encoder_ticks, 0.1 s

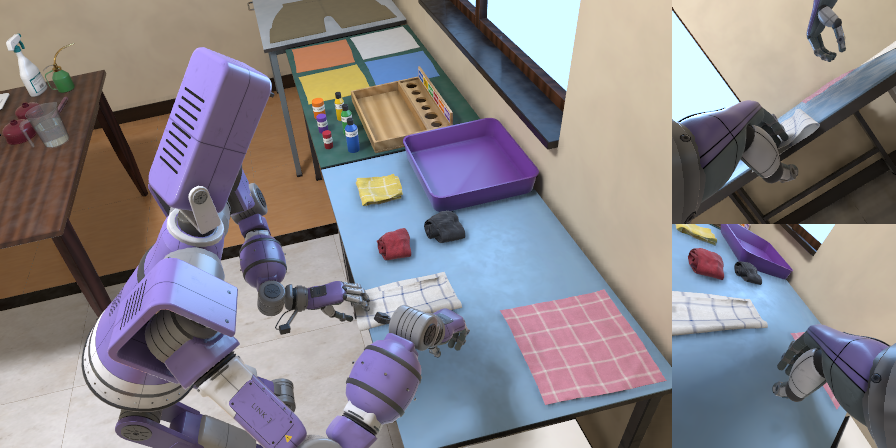R joints 68 38 -47 107 50 -67 7, 526 -82 851, 2 2 -100, 74 67 3, 20, tips 15 29 125, 21 64 125, 4 64 125, -13 65 122. L joints 35 48 -82 124 -63 -80 101, 354 127 755, 61 2 -79, -79 -2 -61, 42, tips 15 -19 124, 21 -76 125, 4 -76 126, -12 -76 122. Torso joints 404. Base. Camera 367 -804 1876, -2 75 -66, 99 -9 -13
2827,2476,1514,3266,2621,1282,2133,20,15,29,125,21,64,125,4,64,125,-13,65,122,2451,2597,1117,3455,1330,1141,3198,42,15,-19,124,21,-76,125,4,-76,126,-12,-76,122,404,0,0,2048

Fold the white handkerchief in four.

2828,2476,1514,3266,2621,1282,2133,20,15,30,125,21,64,125,4,64,125,-13,65,122,2454,2598,1119,3457,1337,1142,3194,35,16,-26,123,21,-72,125,4,-74,125,-12,-71,122,404,0,0,2048
